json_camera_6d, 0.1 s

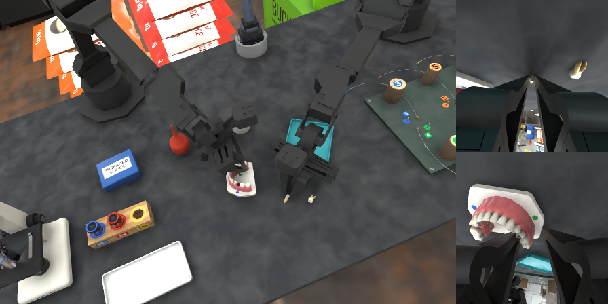R 37 29 752, 59 48 65, -19 -69 70, 26. L 138 94 698, -24 86 46, 79 44 -42, 8. Camera 663, -13 -55 -83
{"right": {"position": [0.037, 0.029, 0.752], "rotation": [-0.784, 0.536, 0.314, -0.194, -0.692, 0.696], "gripper": 0.026}, "left": {"position": [0.138, 0.094, 0.698], "rotation": [0.559, -0.267, 0.785, 0.795, 0.442, -0.416], "gripper": 0.008}}

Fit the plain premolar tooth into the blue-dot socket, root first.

{"right": {"position": [0.037, 0.029, 0.751], "rotation": [-0.784, 0.536, 0.313, -0.194, -0.691, 0.696], "gripper": 0.016}, "left": {"position": [0.138, 0.094, 0.698], "rotation": [0.558, -0.266, 0.786, 0.795, 0.442, -0.415], "gripper": 0.003}}
